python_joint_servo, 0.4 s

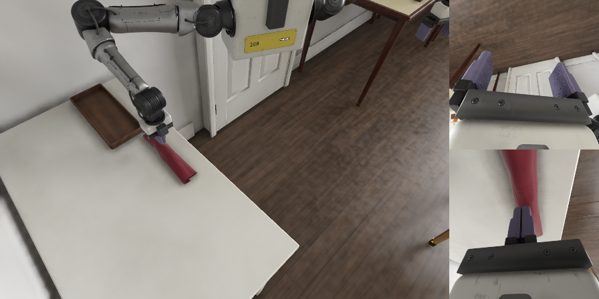R joints 25 101 -48 126 85 -67 5, 311 -483 90, 0 -1 -100, -44 90 -1, 0. L joints 42 115 -32 118 112 -91 13, 288 534 314, 0 0 -100, 0 -100 0, 94. Torso joints 265. Base. Camera 980 -432 860, -58 16 -80, 27 96 0
right.servo_j([0.439, 1.760, -0.830, 2.201, 1.478, -1.163, 0.083])
right.gripper.move(0.000)
left.servo_j([0.727, 2.006, -0.566, 2.068, 1.950, -1.594, 0.235])
left.gripper.move(0.094)
torso.move(0.265)
base.move(0.000, 0.000, 0.000)

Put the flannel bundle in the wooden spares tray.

right.servo_j([0.427, 1.709, -0.822, 2.183, 1.441, -1.182, 0.107])
right.gripper.move(0.040)
